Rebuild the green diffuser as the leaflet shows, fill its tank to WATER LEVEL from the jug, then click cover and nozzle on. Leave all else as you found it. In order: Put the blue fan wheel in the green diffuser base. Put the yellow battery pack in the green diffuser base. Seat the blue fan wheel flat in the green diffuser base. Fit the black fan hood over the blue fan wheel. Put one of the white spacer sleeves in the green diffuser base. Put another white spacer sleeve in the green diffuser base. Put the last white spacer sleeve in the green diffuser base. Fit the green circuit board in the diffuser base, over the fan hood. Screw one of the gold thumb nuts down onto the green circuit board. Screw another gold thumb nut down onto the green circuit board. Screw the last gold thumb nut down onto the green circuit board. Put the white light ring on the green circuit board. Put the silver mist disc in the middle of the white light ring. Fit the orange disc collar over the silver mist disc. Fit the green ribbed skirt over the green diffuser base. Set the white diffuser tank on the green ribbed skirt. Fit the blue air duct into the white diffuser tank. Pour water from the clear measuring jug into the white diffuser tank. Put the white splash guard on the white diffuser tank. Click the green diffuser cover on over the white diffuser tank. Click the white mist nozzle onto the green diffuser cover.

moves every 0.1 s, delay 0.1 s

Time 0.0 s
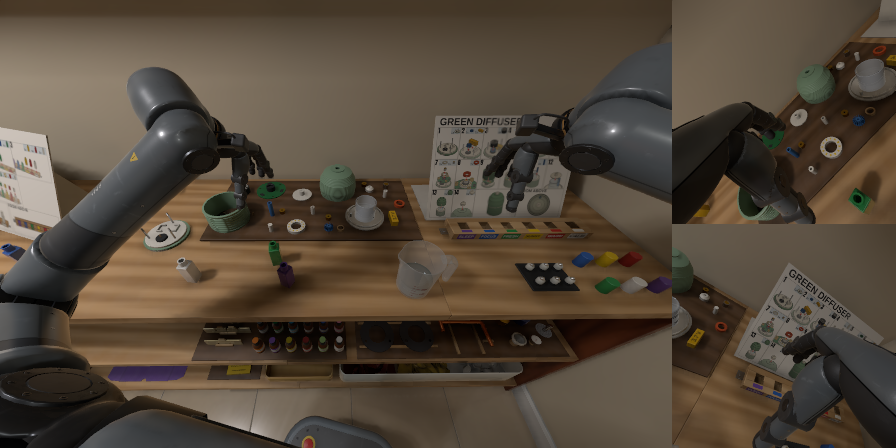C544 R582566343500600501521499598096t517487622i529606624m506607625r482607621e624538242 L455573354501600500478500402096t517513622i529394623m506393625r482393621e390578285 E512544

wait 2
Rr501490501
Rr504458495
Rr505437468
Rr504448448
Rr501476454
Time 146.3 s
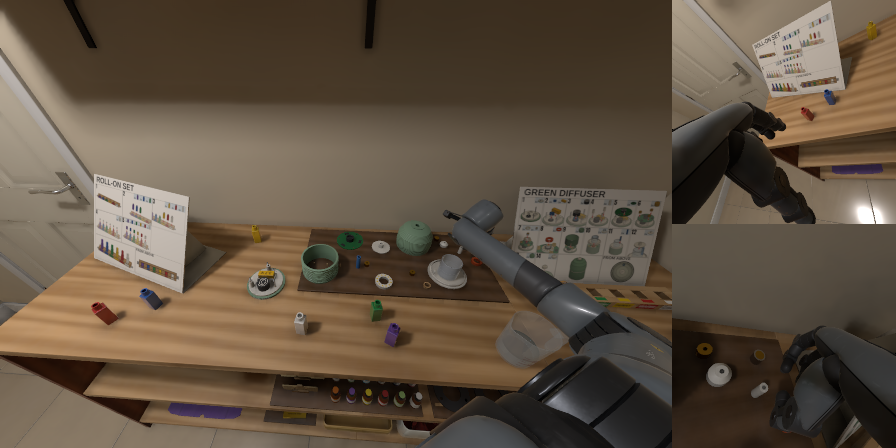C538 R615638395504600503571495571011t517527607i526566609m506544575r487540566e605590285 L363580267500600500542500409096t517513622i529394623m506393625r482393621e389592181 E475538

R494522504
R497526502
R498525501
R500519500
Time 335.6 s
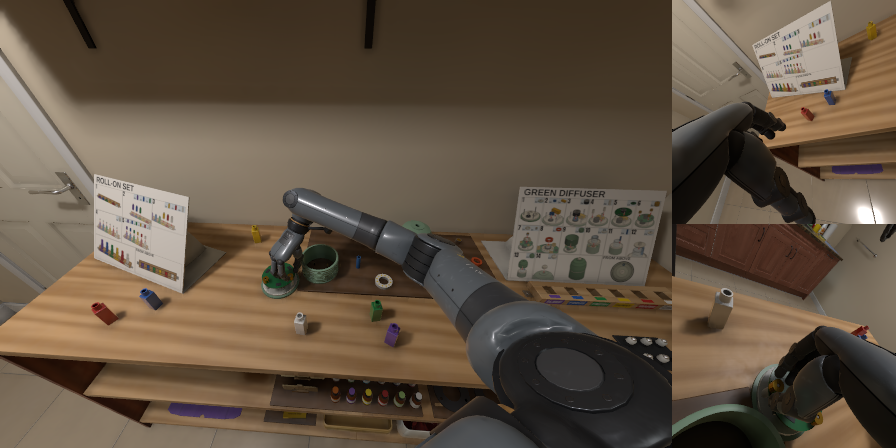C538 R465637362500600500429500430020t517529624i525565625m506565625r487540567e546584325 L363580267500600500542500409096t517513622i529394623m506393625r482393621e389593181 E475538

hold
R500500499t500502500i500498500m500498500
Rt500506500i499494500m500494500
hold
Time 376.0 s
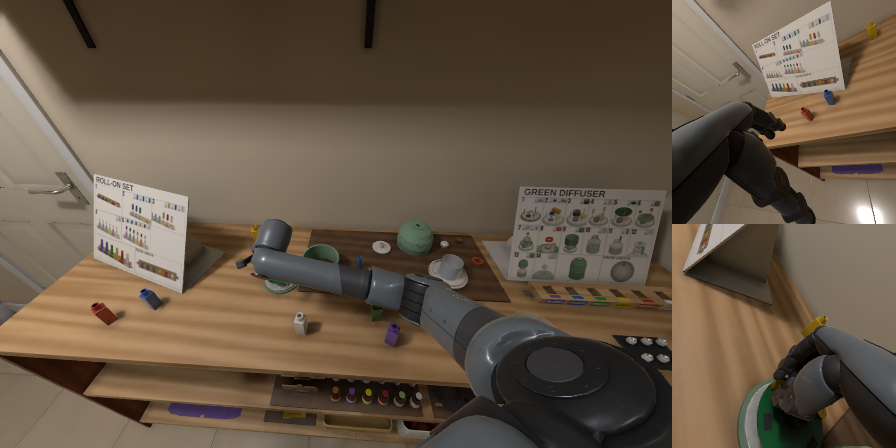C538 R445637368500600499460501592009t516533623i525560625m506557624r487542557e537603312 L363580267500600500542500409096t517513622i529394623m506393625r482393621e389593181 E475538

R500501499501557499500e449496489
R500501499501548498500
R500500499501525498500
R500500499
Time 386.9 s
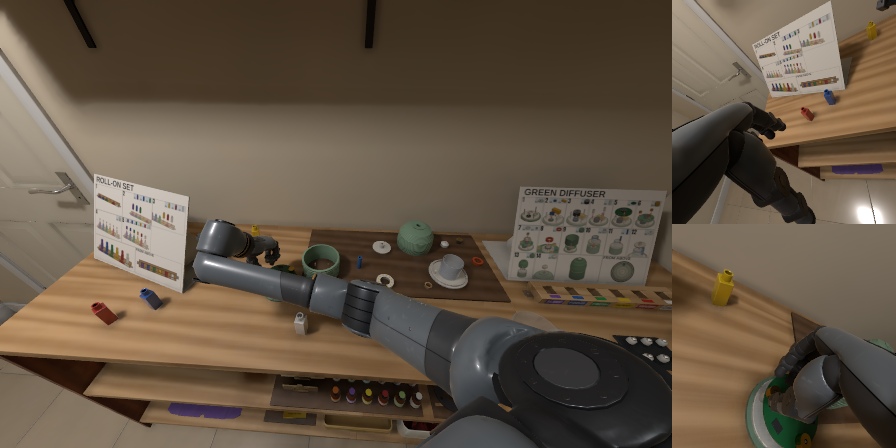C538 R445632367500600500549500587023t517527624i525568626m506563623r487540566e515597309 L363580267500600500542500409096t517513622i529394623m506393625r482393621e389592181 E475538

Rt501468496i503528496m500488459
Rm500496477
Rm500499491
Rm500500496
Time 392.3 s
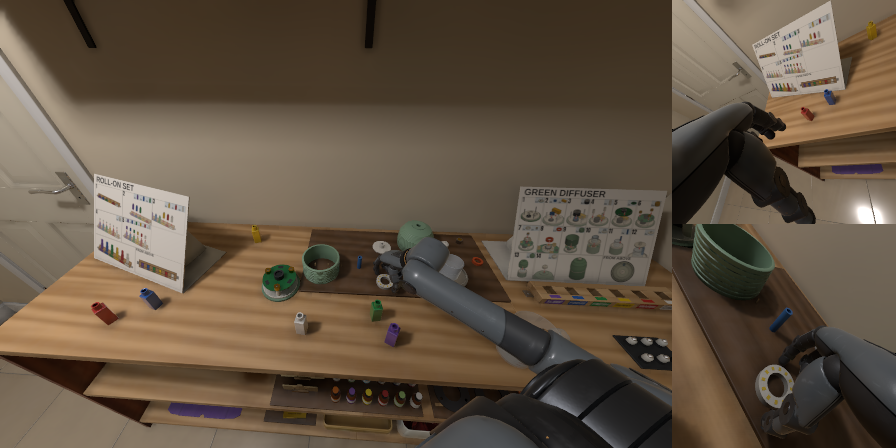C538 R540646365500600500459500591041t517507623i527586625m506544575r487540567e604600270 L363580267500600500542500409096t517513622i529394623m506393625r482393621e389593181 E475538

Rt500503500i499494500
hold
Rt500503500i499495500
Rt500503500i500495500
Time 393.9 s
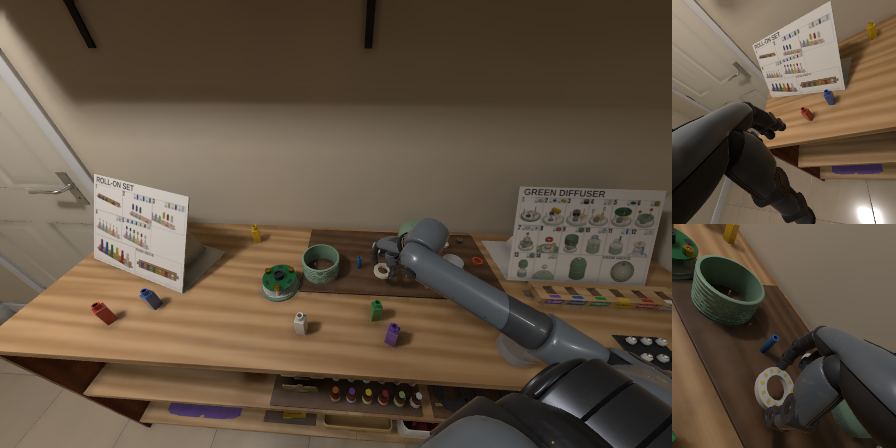C538 R534631365500600500459500591031t515512624i526575625m506544567r487540559e604597277 L363580267500600500542500409096t517513622i529394623m506393625r482393621e389593181 E475538

R451485503
R448491502
R448495501t503514499m500501498r500501499
R448498500
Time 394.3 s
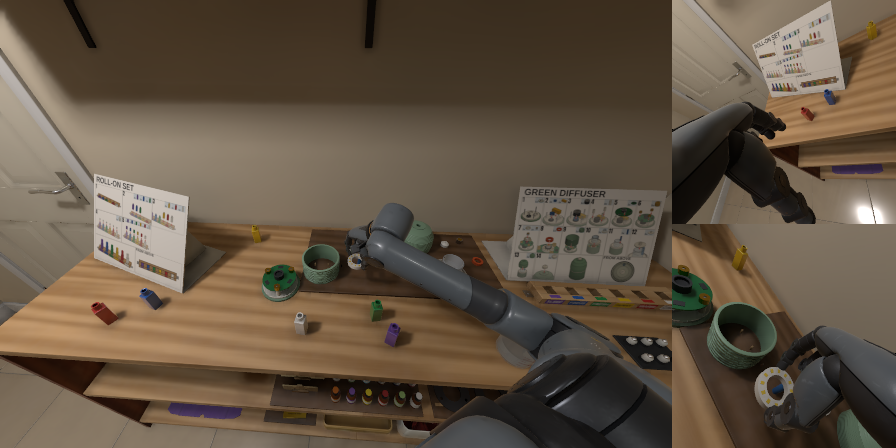C538 R509623366500600500459500591031t516512624i526575625m506544565r487541557e589600295 L363580267500600500542500409096t517513622i529394623m506393625r482393621e389592181 E475538

R448499499
R447500498
R448501498
R448502497
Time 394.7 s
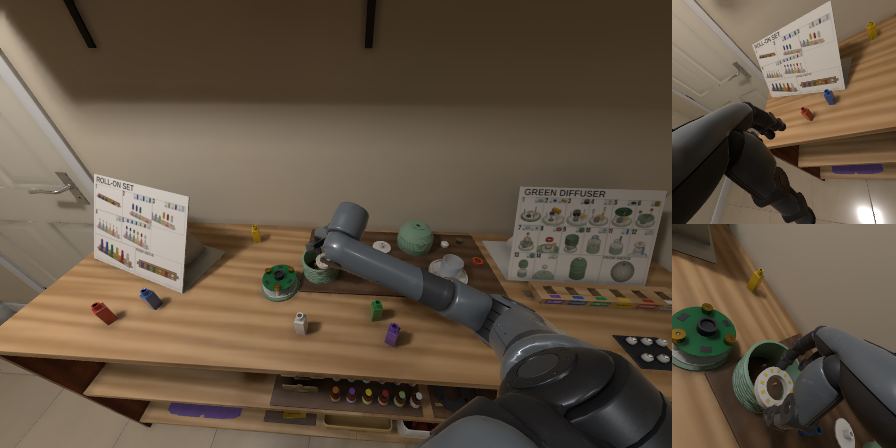C538 R486623366500600500459500591032t516512624i526576625m506545563r486542557e571604306 L363580267500600500542500409096t517513622i529394623m506393625r482393621e389592181 E475538

R448504496e459500516
R450507496
R455510497
R467514497
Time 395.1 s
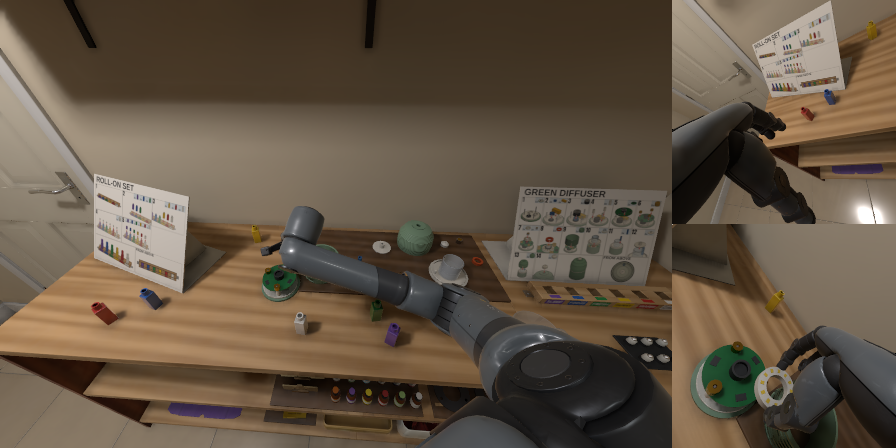C538 R463625364501600500459501591032t516512624i526576625m506545563r486542557e553604312 L363580267500600500542500409096t517513622i529394623m506393625r482393621e390592181 E475538

R480516498
R492511499
hold
R500500500
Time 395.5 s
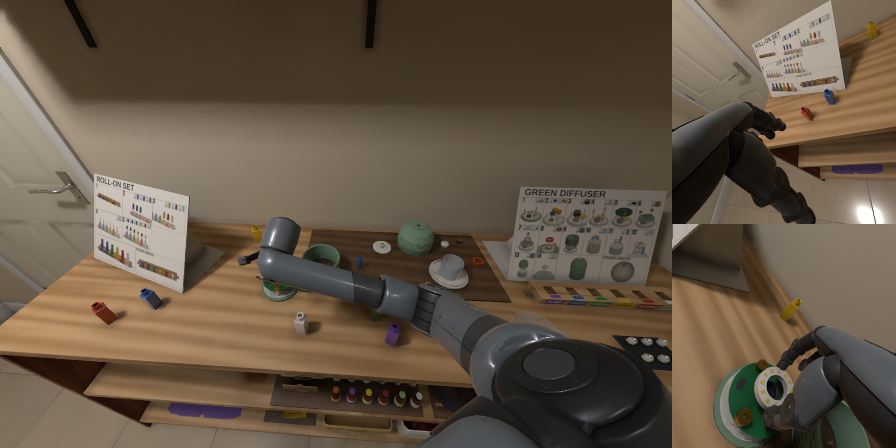C538 R456630363501600500458500591032t516512624i526576625m506545563r486542557e549605311 L363580267500600500542500409096t517513622i529394623m506393625r482393621e390592181 E475538

hold
R500500500501500499500
R499500500502500496500
R498500500504500492500
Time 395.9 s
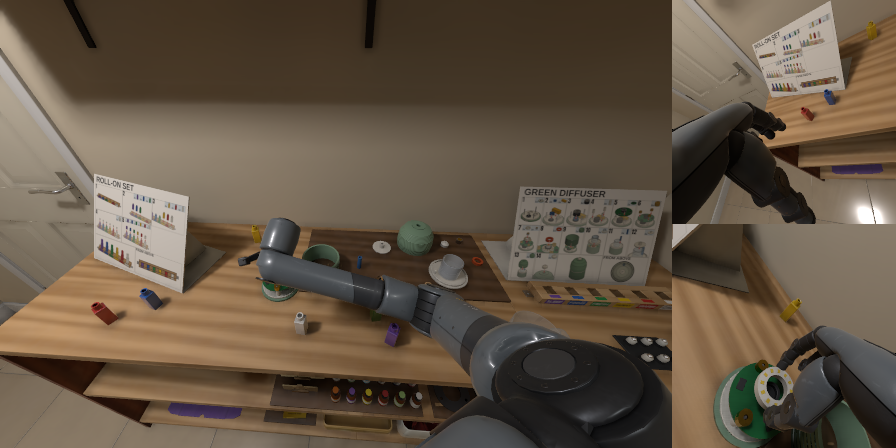C538 R455630363502600501459500591032t516512624i526576625m506545563r486542557e548604311 L363580267500600500542500409096t517513622i529394623m506393625r482393621e389592181 E475538

R497501499505500488500
R497502499506500487500
R497502499506500488500
R497503499504500491500
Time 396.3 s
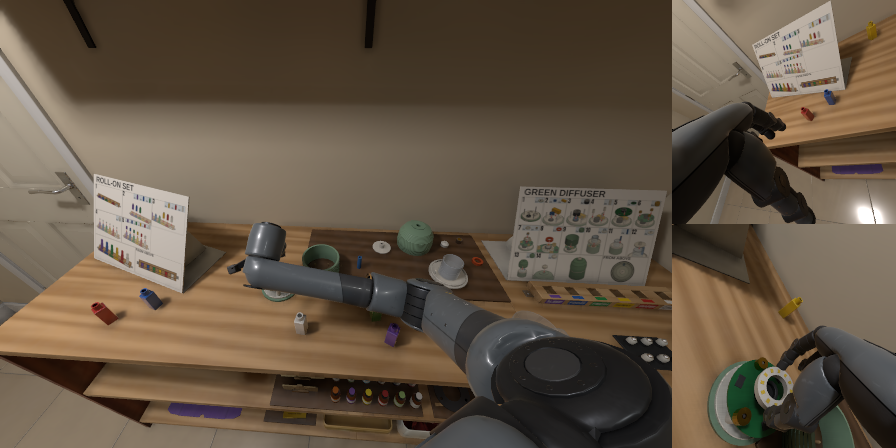C538 R455631363519598509459500591032t516512624i526576625m506545563r486542557e542601314 L363580267500600500542500409096t517513622i529394623m506393625r482393621e390592181 E475538

R499504500502500495500
R501504500
R501503500
R500502500
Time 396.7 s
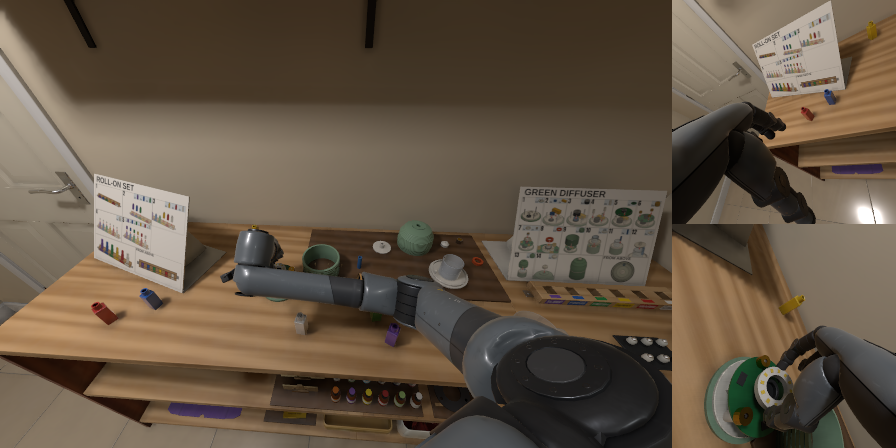C538 R454632363525596512459500591032t516512624i526576625m506545563r486542557e540601314 L363580267500600500542500409096t517513622i529394623m506393625r482393621e389592181 E475538

R500502500
R501501500
R502501500
R503500501
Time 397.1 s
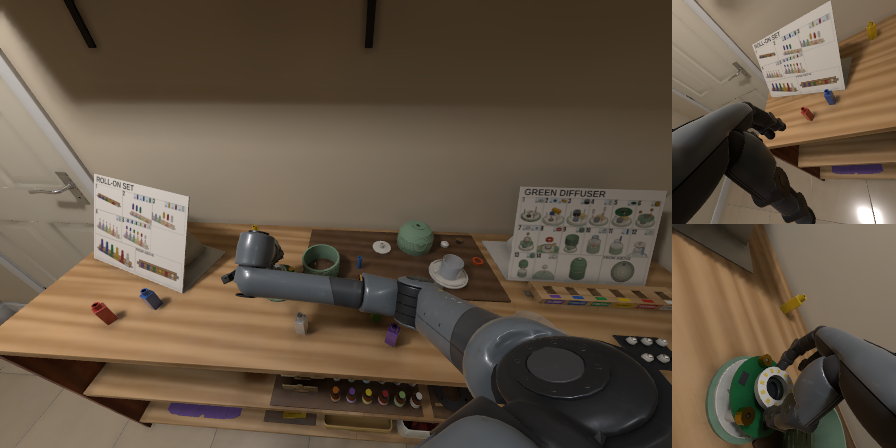C538 R455633364525596512459500591032t516512624i526576625m506545563r486542557e541601314 L363580267500600500542500409096t517513622i529394623m506393625r482393621e390592181 E475538

R503500501499500502500
R503500501498500504500
R503501502497500507500
R503501502496500509500
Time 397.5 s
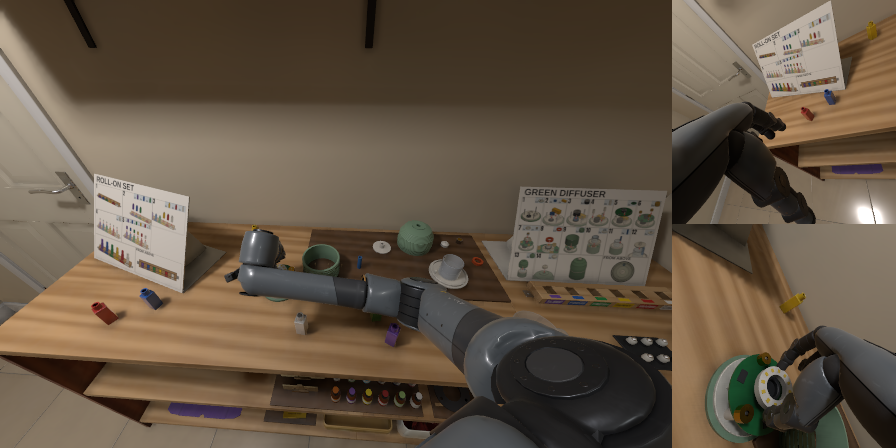C538 R456633364522597510459500591032t517512624i526575625m506545563r486542557e542602313 L363580267500600500542500409096t517513622i529394623m506393625r482393621e390592181 E475538

R503501501495500510500e514503497
R503502501495500510500
R503503501496500509500
R502502501497500508500
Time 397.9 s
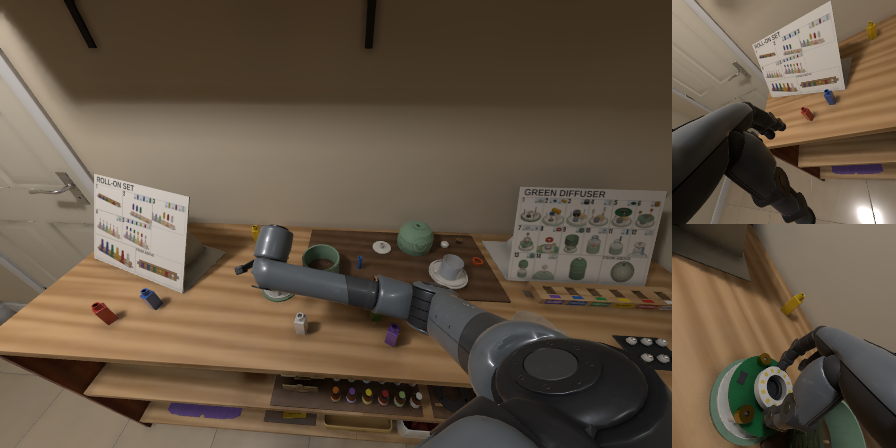C538 R456634364506600502458500591032t517512624i526575625m506545563r486542557e549605311 L363580267500600500542500409096t517513622i529394623m506393625r482393621e390593181 E475538

R500503500498500505500
R500504500
R500505500
R500505500
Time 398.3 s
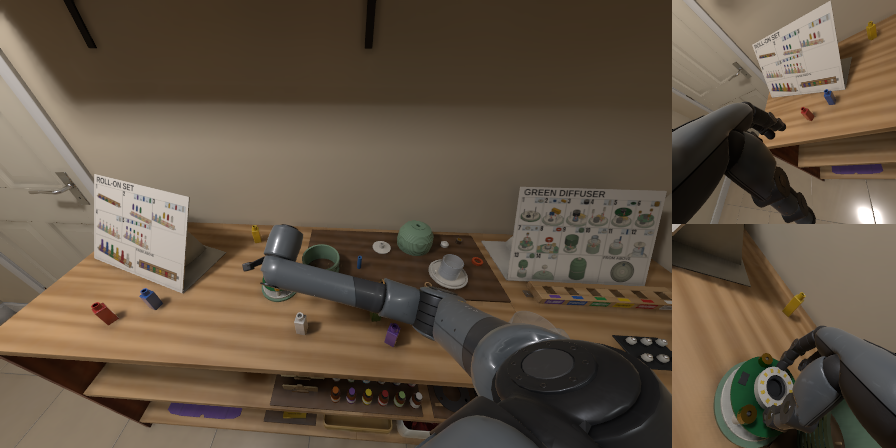C538 R456636364500600500458500591032t516512624i526575625m506545563r486542557e550606310 L363580267500600500542500409096t517513622i529394623m506393625r482393621e390593181 E475538

R500505500
R500505500
hold
hold
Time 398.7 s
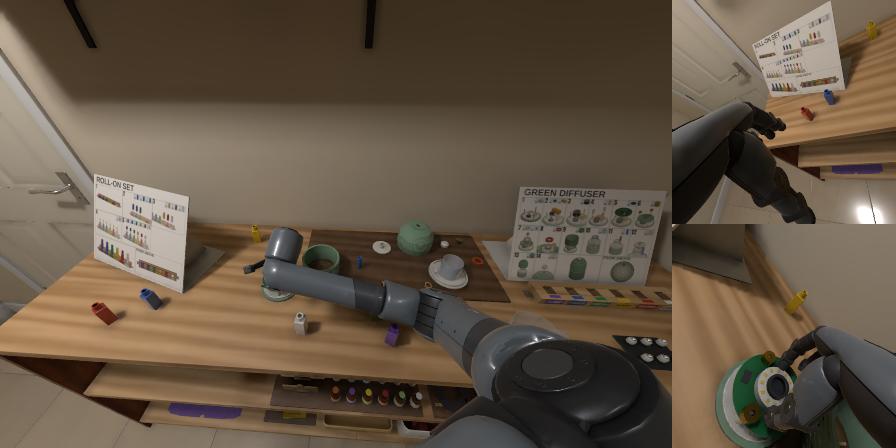C538 R456637364500600500458500591032t516512624i526575625m506545563r486542557e550606310 L363580267500600500542500409096t517513622i529394623m506393625r482393621e389593181 E475538

hold
Rt502511499i499490498
Rt501504500i500497500
R500501500t500499500i500501500
Rt500499500i500501500
Rt500498500i500502500
Rt500498500i500503500
Rt500497500i500504500
hold
Rt501500500i500503500
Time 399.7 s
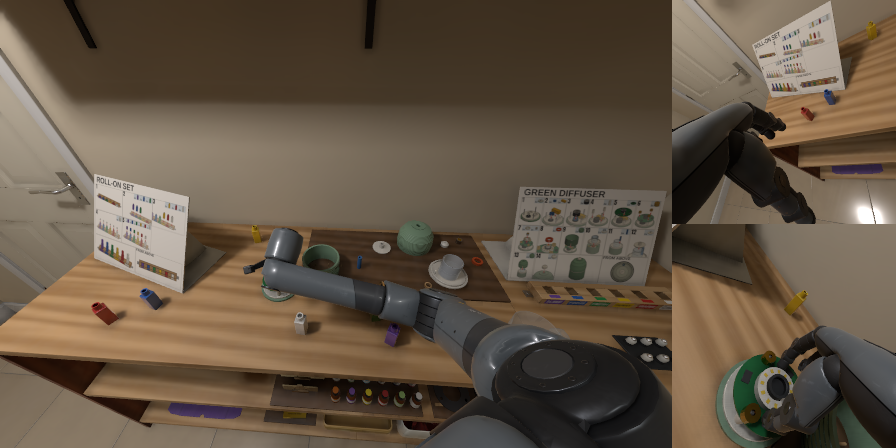C538 R456638364500600500458500591037t516508624i526579624m506545563r486542557e550606310 L363580267500600500542500409096t517513622i529394623m506393625r482393621e389593181 E475538

Rt500502500i500503500
Ri500504500
R500500500t500501500
R500499501
R500495501
R500490500m500500501
R500484500t500501500m500499505r500499505
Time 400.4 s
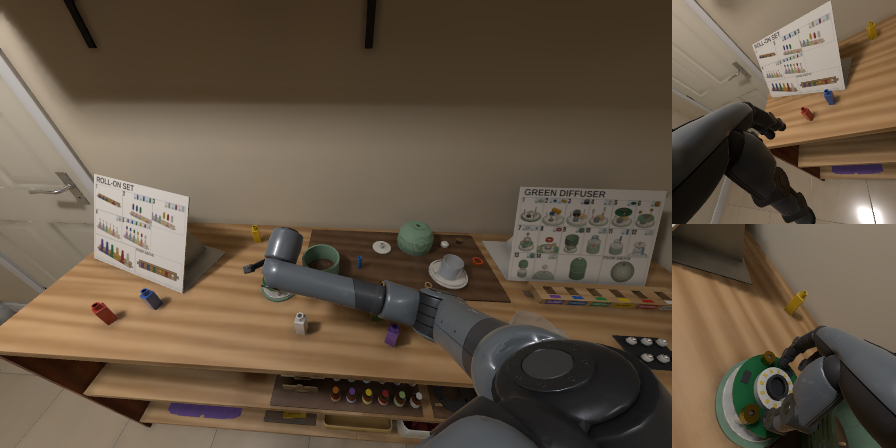C538 R456637364500600500458500591038t516509624i527582625m506545563r486542557e550606310 L363580267500600500542500409096t517513622i529394623m506393625r482393621e390593181 E475538

R501481500m500498507r500498506
R501487500m500499508r500498508
Rm500500506
Rt500501500m500501505r500500504
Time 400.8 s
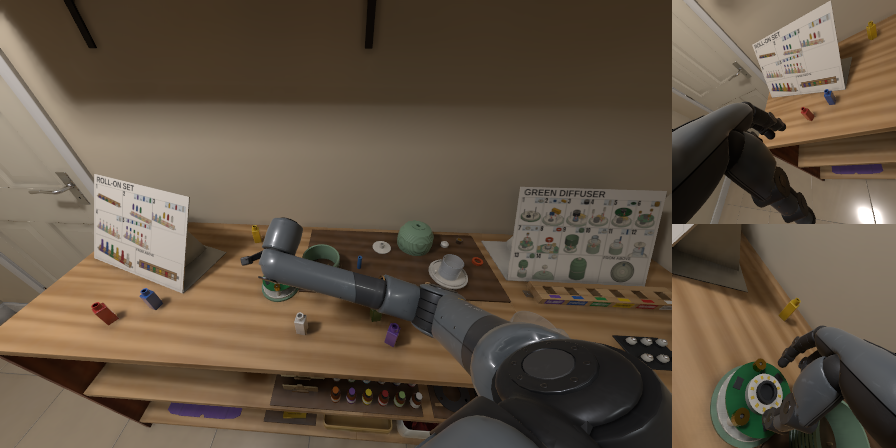C538 R456630364500600500458500591037t516510624i527582625m506543571r487540564e550604311 L363580267500600500542500409096t517513622i529394623m506393625r482393621e390593181 E475538

hold
hold
Rt500498500i500504501m500500504
Rt500491501i501509502m500505522
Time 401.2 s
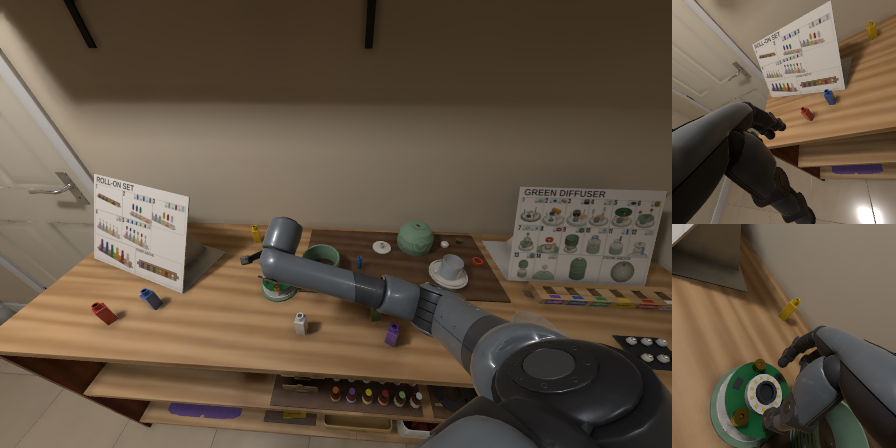C538 R456630364500600500458500591037t516510624i527583625m506544576r487540566e550604311 L363580267500600500542500409096t517513622i529394623m506393625r482393621e390593181 E475538

Rt500483500i502517500m500527542
Rt501481498i502516498m500552543
Rt501486497i501511498m500552526
Ri501508498m500538508
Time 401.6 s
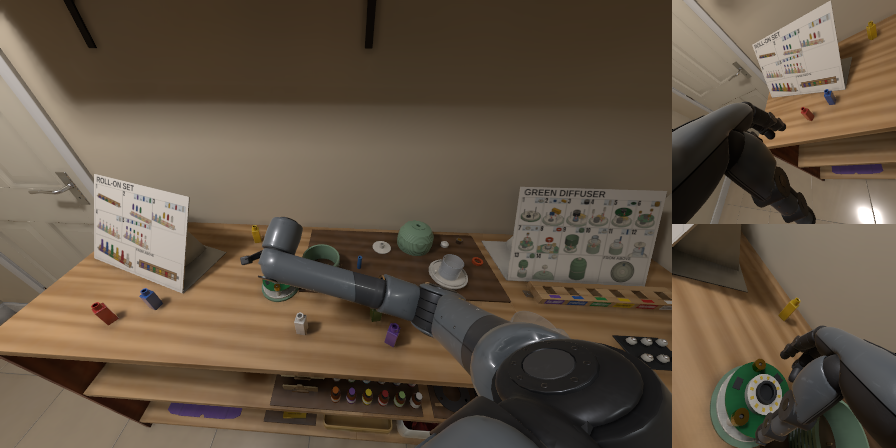C538 R456630364500600500458500591081t517492623i528600625m506579622r487540567e550604311 L363580267500600500542500409096t517513622i529394623m506393625r482393621e390593181 E475538

Rm500518500
hold
hold
Rm500501500
hold
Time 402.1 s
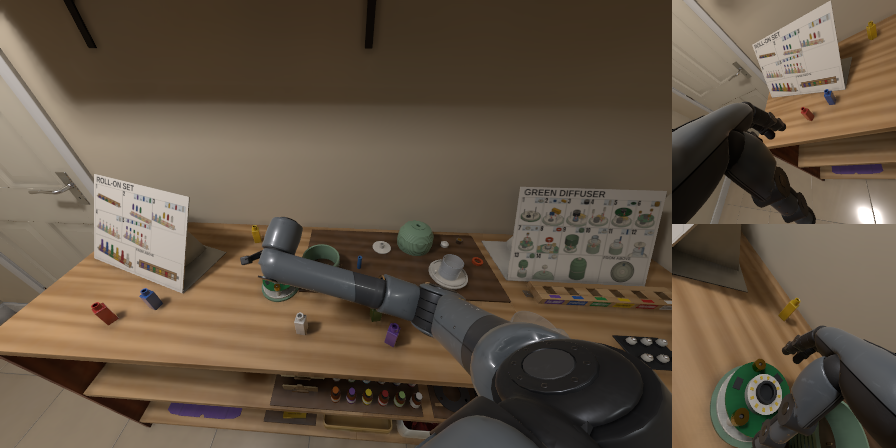C538 R456630364500600500458500591096t517487622i529606623m506607624r487540567e550604311 L363580267500600500542500409096t517513622i529394623m506393625r482393621e390593181 E475538

R501497500500501500500t500510502i499492501m500496500
R506486501t500516502i499487501m500490500
R513476503500501500500t500517501i499485501m500488500
R525473507500503500500t500513500i499487500m500488500
R536474510500504500500t500512500i499487500m500488500e524492504
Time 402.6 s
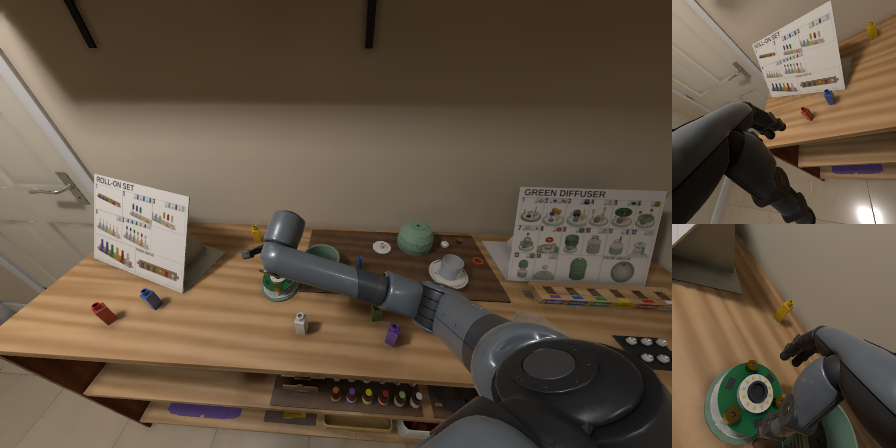C538 R460623365500600500460500592074t517504624i528592625m506596624r487540567e553603312 L363580267500600500542500409096t517513622i529394623m506393625r482393621e390593181 E475538

R545480513500504500500t500514500i499488500m500488500
R549487514500504499500t500510500i499488500m500488500
R550492514499505499500i499490500m500488500
R550496513499505500500t500502500i500495500m500488500
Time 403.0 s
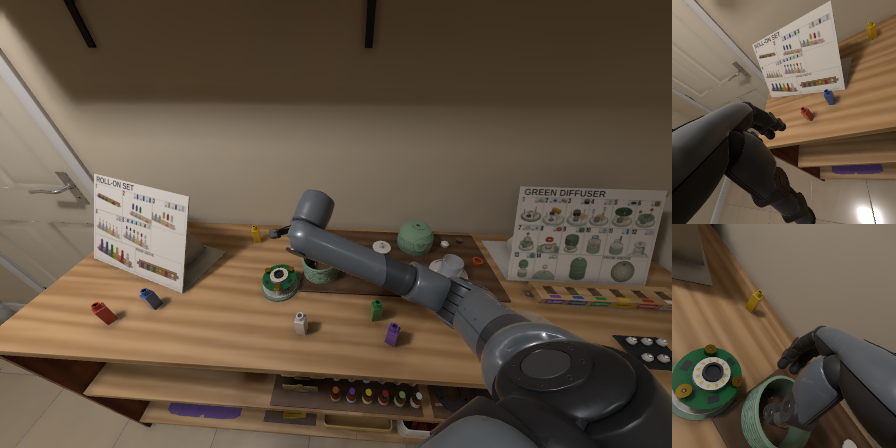C538 R478616370500600501465500594047t517517624i526578625m506583625r487540567e564601312 L363580267500600500542500409096t517513622i529394623m506393625r482393621e389592181 E475538

R550498513500504500500t500502500i500497500m500495500
R550499514500504500500t499503500m500496500
R551500514500505499500t499503500
R550500514500505499500t500501500i500499500m500499500
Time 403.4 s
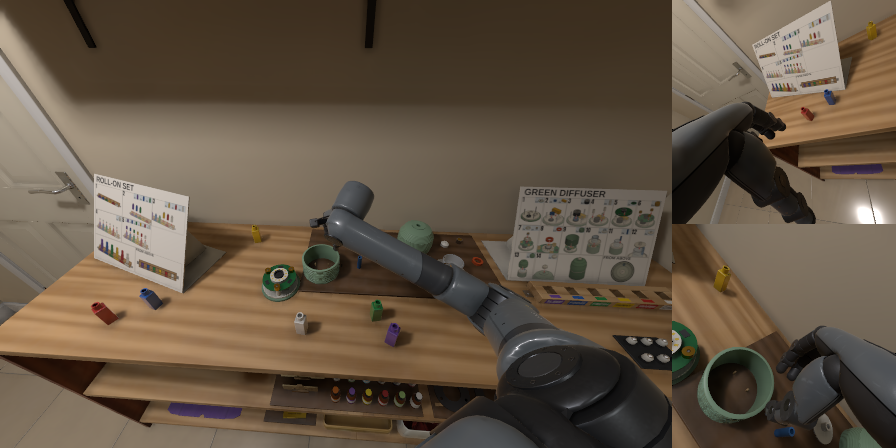C538 R503614377500600500473500596036t517520624i526572625m506572625r487540567e581599304 L363580267500600500542500409096t517513622i529394623m506393625r482393621e389592181 E475538

R550499514500504500500t501505499i500497499m500497499r500500499
R550499514500504500500t500502500i500499500m500499500r500500501e525491485
R551500514500505500500t500503500i500499500m500498500r500500499
R550500514500505500500t500507499i500497500m500497499r500500498
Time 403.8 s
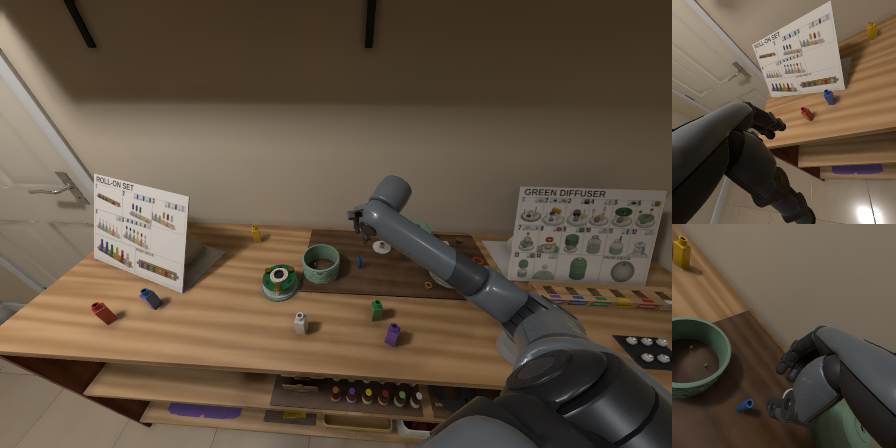C538 R525614383500600500479500598031t517523623i526570624m506570624r487540567e592596297 L363580267500600500542500409096t517513622i529394623m506393625r482393621e389593181 E475538

R551500514500504499500t500499500i500501500m500501500r500500501
R550499514500504499500r500500501
R550499514500505500500
R550500513500505500500
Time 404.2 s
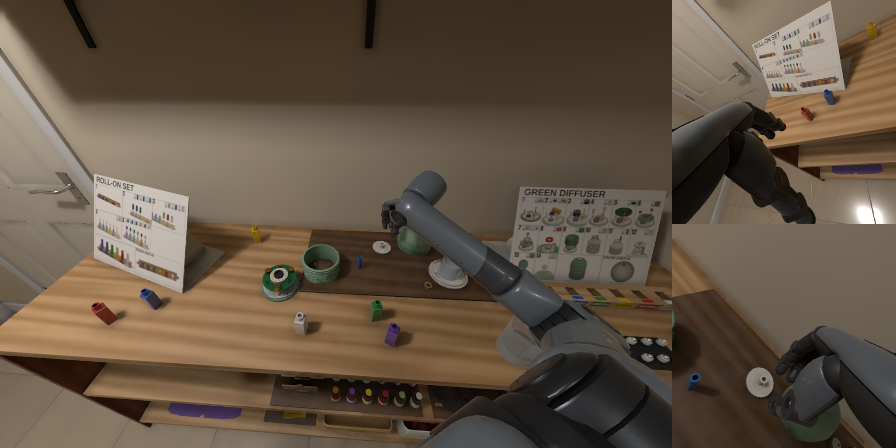C538 R545614389500600500485500599030t517524623i526570624m506570624r487540567e597594293 L363580267500600500542500409096t517513622i529394623m506393625r482393621e389593181 E475538

R551500513501505499500
R551499514501505499500
R550499514500504500500
R550499514500504500500
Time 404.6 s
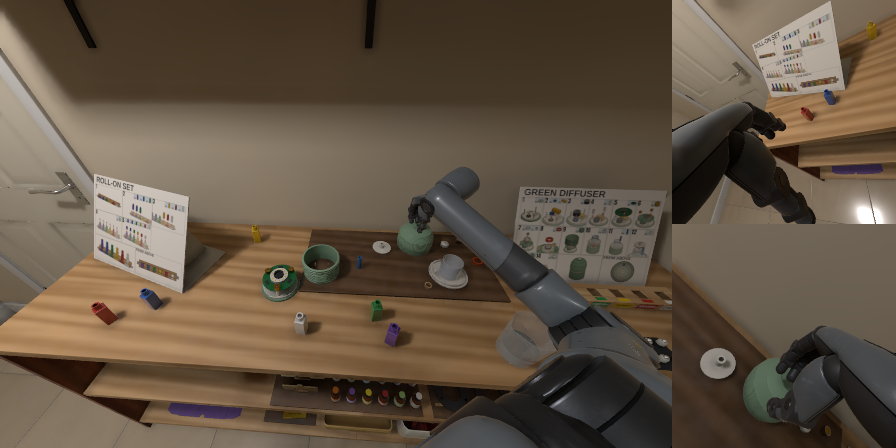C538 R568614395500600500493500600032t517522623i526571624m506571624r487540567e601592289 L363580267500600500542500409096t517513622i529394623m506393625r482393621e389593181 E475538

R550500514500505499500
R551501514500505499500
R551503514501505500500
R549507513501505500500e501491506
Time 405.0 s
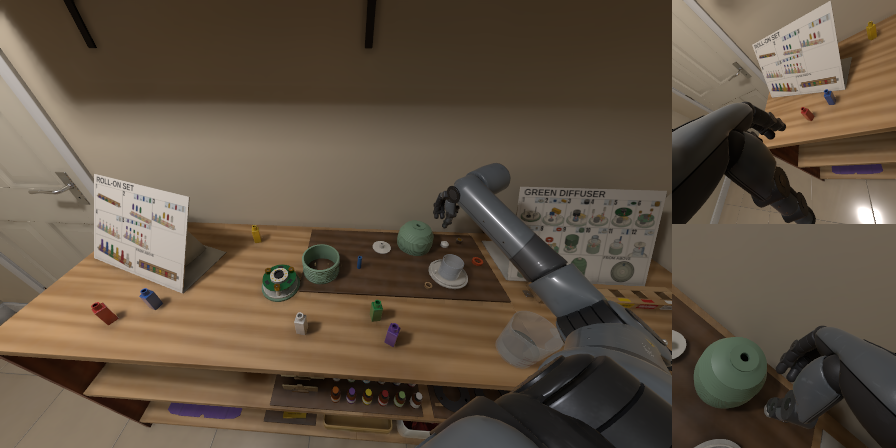C538 R593615402500600499500501600032t517522623i526571624m506571624r487540567e603587291 L363580267500600500542500409096t517513622i529394623m506393625r482393621e389593181 E475538

R548514513500505500500e499491508
R544520512500504499500
R536530510501504499500
R527536508501503499500
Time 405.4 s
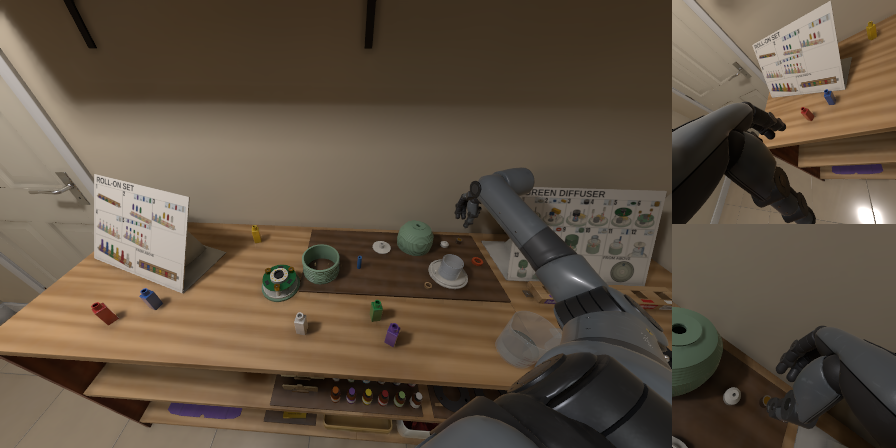C538 R613622407500600499507501600032t517522623i526571624m506571624r487540567e601585295 L363580267500600500542500409096t517513622i529394623m506393625r482393621e389593181 E475538

R516534504500502499500
R506525502
R500515500
hold
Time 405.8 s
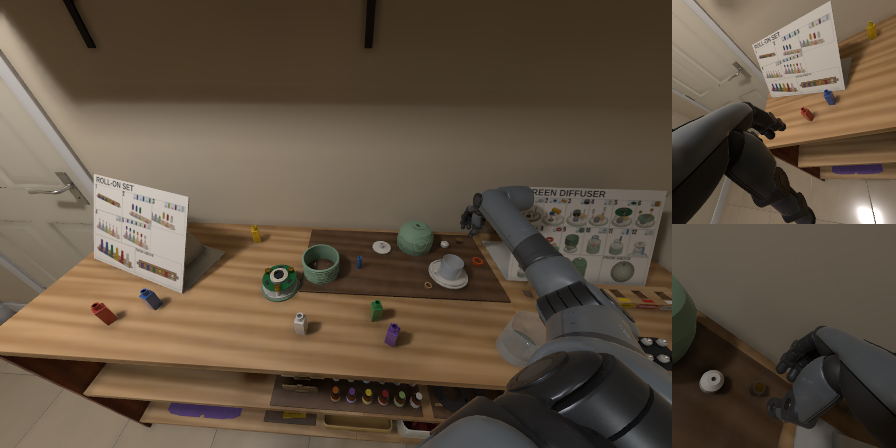C538 R619635409500600499509501600032t517522623i526571624m506571624r487540567e598587298 L363580267500600500542500409096t517513622i529394623m506393625r482393621e389593181 E475538

hold
hold
R497505502
R495512503
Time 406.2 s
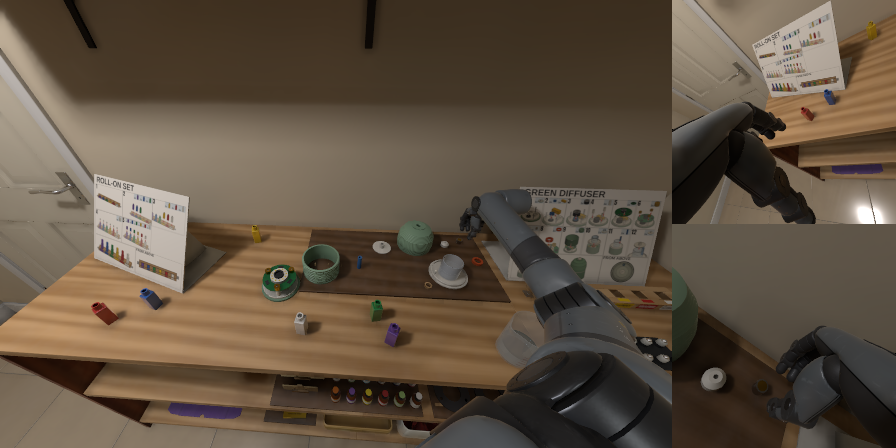C538 R619636409501600500509500600032t517522623i526571624m506571624r487540567e597588298 L363580267500600500542500409096t517513622i529394623m506393625r482393621e389593181 E475538

R494519503
R494523503
R496521502
R498517500
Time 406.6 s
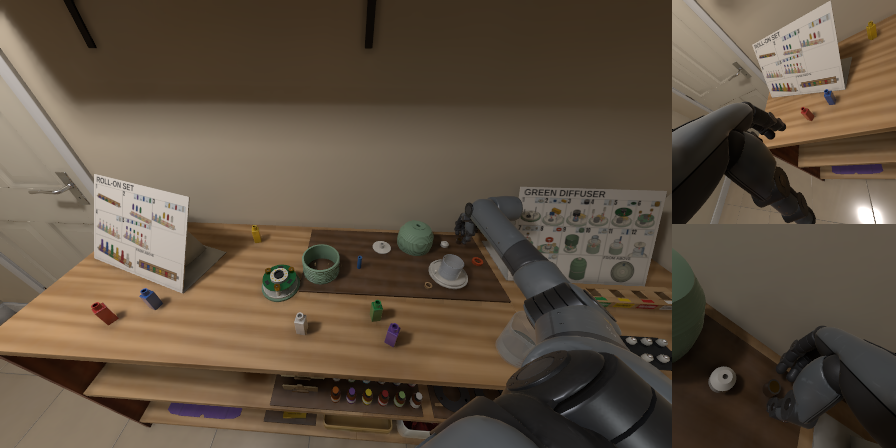C538 R617644410500600499509501600032t517522623i526571624m506571624r487540567e594591300 L363580267500600500542500409096t517513622i529394623m506393625r482393621e390593181 E475538

R500509500
hold
hold
hold
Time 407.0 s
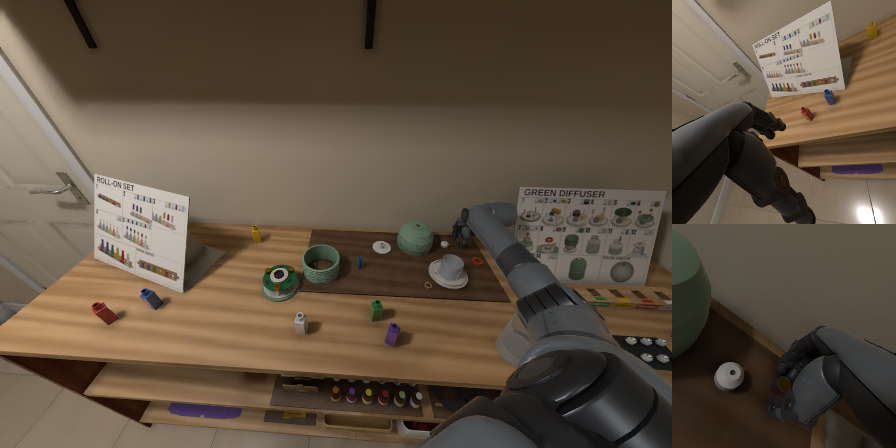C538 R617647411501600500509500600032t517522623i526571624m506571624r487540567e594591300 L363580267500600500542500409096t517513622i529394623m506393625r482393621e390593181 E475538

R500499500
R500495499t500500501i500501501
hold
hold
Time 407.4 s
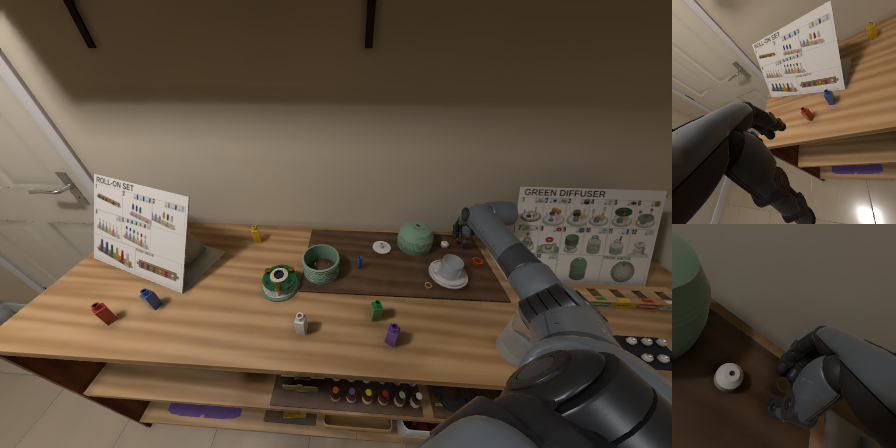C538 R616646410501600500509500600033t517522624i526572625m506571624r487540567e594591299 L363580267500600500542500409096t517513622i529394623m506393625r482393621e389593181 E475538

R500499500
Rt500500499
Rt500505499i500495499m500498500
Rt500506499i499493499m500496500
Rt500504500m500495500
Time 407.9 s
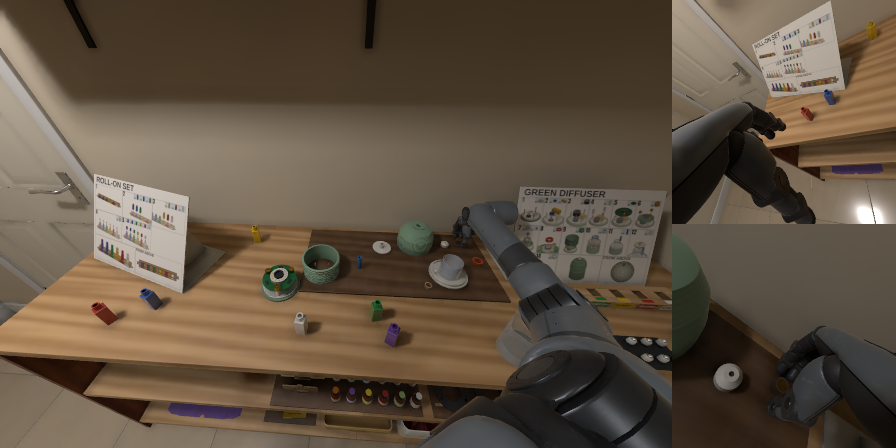C538 R616646410501600500509500600029t517524623i526569625m506570624r487540567e594591299 L363580267500600500542500409096t517513622i529394623m506393625r482393621e389593181 E475538

Rt500503500i500495500m500496500
Rt500503500i500496500m500495500
Rt500503500i500496500m500496500
Rt500503500i500496500m500495500
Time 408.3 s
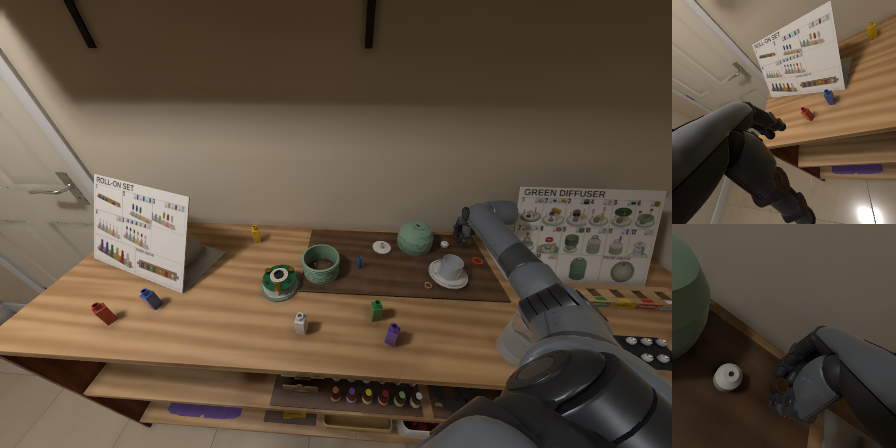C538 R616646410501600500509500600018t517529623i525563624m506564624r487540567e594591300 L363580267500600500542500409096t517513622i529394623m506393625r482393621e389593181 E475538

Rt500504500i500496500m500495500
Rt500499500i500501500m500495500
Rm500498500
Rt501507498i500496499m500498499r500500499
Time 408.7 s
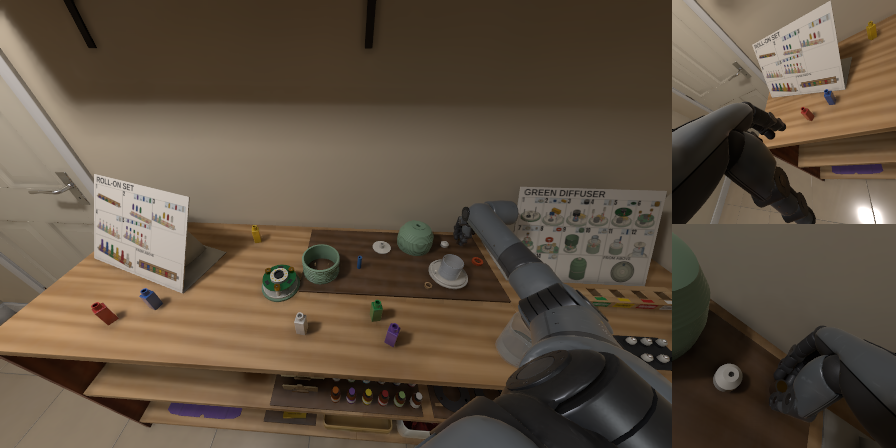C538 R616646410501600500509500600016t517529624i525562625m506560625r487540567e594591300 L363580267500600500542500409096t517513622i529394623m506393625r482393621e390593181 E475538

Rt501515496i499492498m500496498r500500497
R500499500t501510498i500495499m500498499
R500492500t501510497i500495498m500497498r500500497
R499483500t501511497i499493498m500495498r500500497
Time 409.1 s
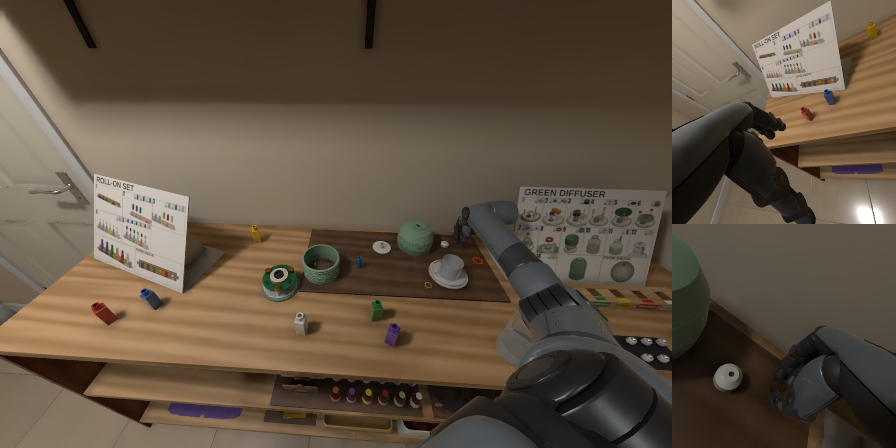C538 R616645410501600499509500600013t517531623i525561625m506560625r487540564e594591299 L363580267500600500542500409096t517513622i529394623m506393625r482393621e389593181 E475538

R497471499t501512497r500500497
R493461497500499500500m500495498r500500497
R484457495500498500500t501513496r500500497
R475459493500497501500t502514496i499491497m500494497
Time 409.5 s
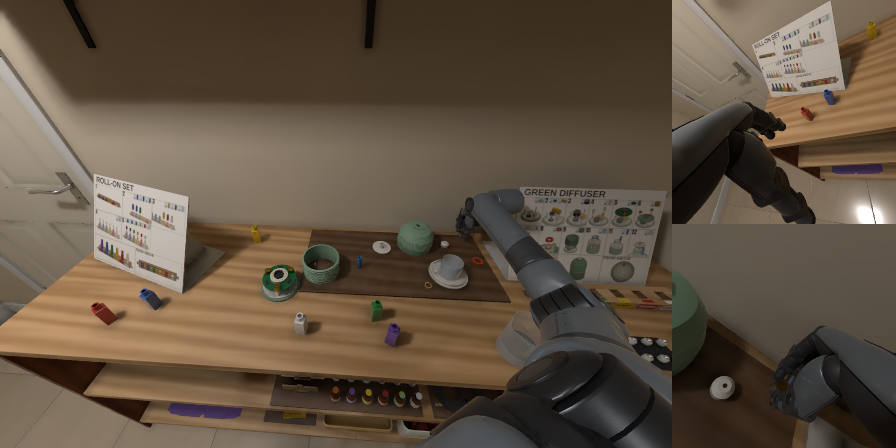C538 R614631409501600500508500600012t517531623i525561625m506560624r487540560e599587296 L363580267500600500542500409096t517513622i529394623m506393625r482393621e389593181 E475538

R466466490500496501500t502516495m500493497r500501498
R458474488499495500500t502517495i499490497r500501498
R453483487499495500500
R450489486499495501500r500501499
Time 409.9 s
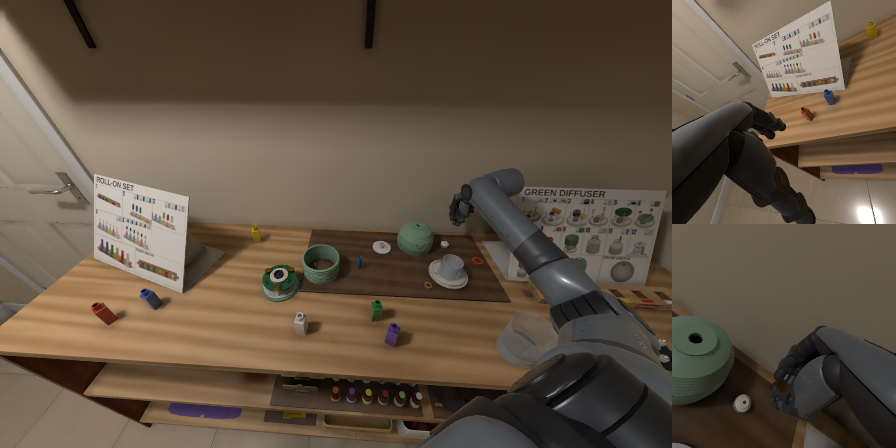C538 R598617405501600500502500600012t517532623i525561625m506559624r487541557e602588292 L363580267500600500542500409096t517513622i529394623m506393625r482393621e389593181 E475538

R450495485499495501500e501505494
R450499485500495500500
R450501485500496500500
R450501485499496501500
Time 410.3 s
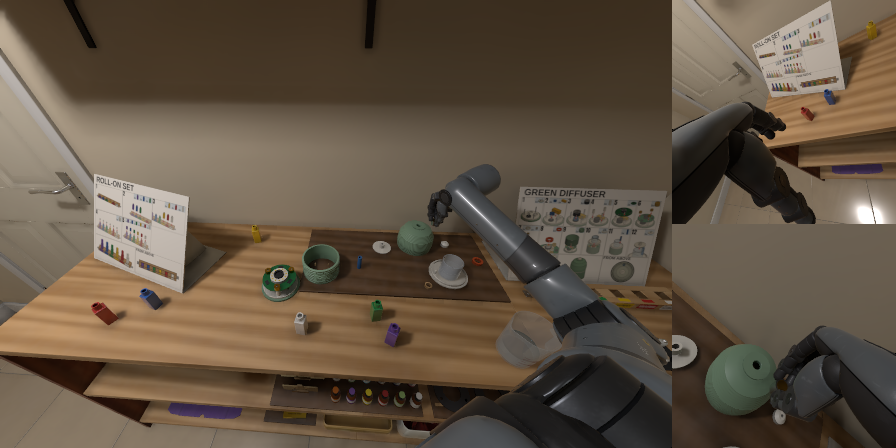C538 R576615398501600501495499600012t517532623i525561625m506559624r487542557e601591290 L363580267500600500542500409096t517513622i529394623m506393625r482393621e389593181 E475538

R449500486499495501500
R450501485499495500500
R450501485500495500500
R450500485500495501500
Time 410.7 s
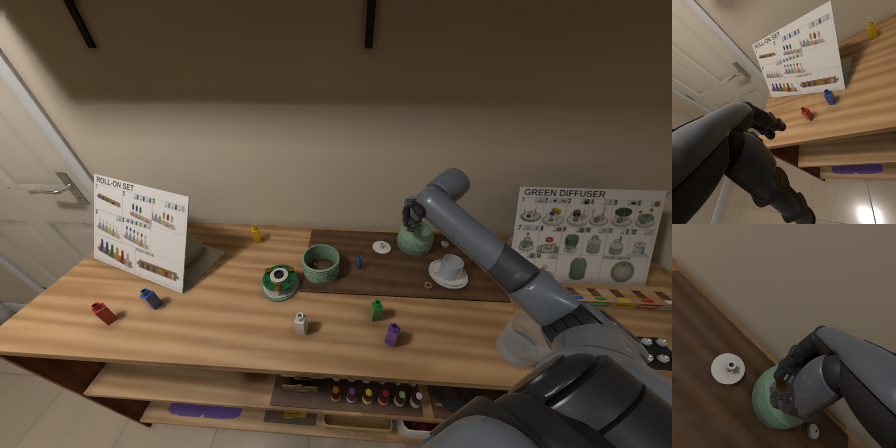C538 R557615393501600500489500599012t517532623i525561625m506559624r487542557e599593291 L363580267500600500542500409096t517513622i529394623m506393625r482393621e389593181 E475538

R450500485499496501500
R451500486500496500500
R450500486500495500500
R450501485499495501500
